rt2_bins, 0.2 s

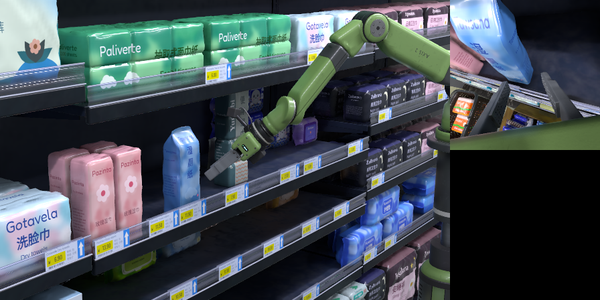R 404 516 98, 66 37 -65, 46 -89 -4, 61. Camera -641 1851 572, 58 -78 -24, -80 -60 1

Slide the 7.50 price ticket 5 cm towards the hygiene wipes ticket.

0 121 109 121 118 145 111 203
